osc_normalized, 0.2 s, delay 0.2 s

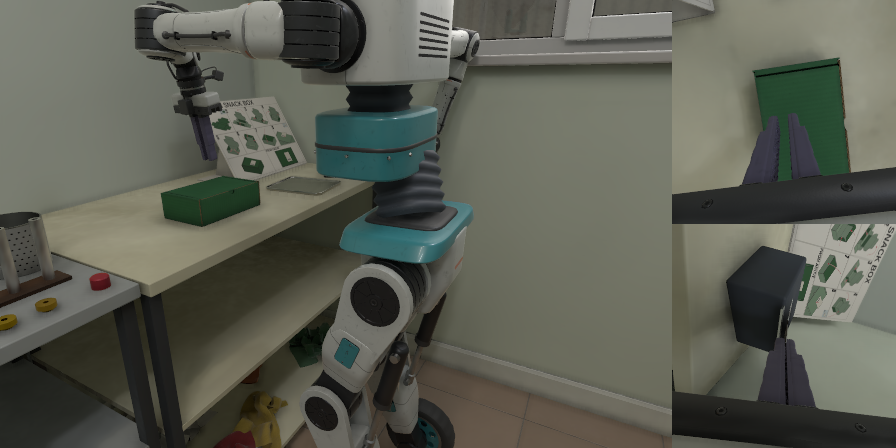R 354 -573 869, 96 -20 -19, 21 8 97, 0. L 555 -24 929, 0 -17 -98, -100 3 0, 12. Base. Camera -336 837 1143, 47 -82 -33, -87 -50 -1

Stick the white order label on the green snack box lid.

[0.086, 0.205, 0.058, -0.013, 0.016, -0.037, 1.00, 0.000, 0.000, 0.000, 0.000, 0.000, 0.000, 0.81, 0.000, 0.000, 0.000]
